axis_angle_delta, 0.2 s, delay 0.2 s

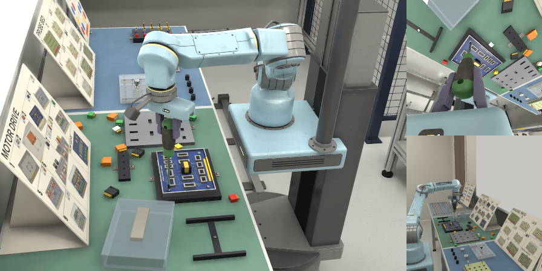R 465 418 201, -3 -2 -100, 78 -62 -1, 31. Base. Camera 562 1447 852, -16 -83 -54, -99 16 4

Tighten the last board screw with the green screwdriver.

position: 0.1 0.8 0.3; rotation: 0.00 0.00 1.00 32.7; gripper: 0.0
base: 0.0 0.0 0.0
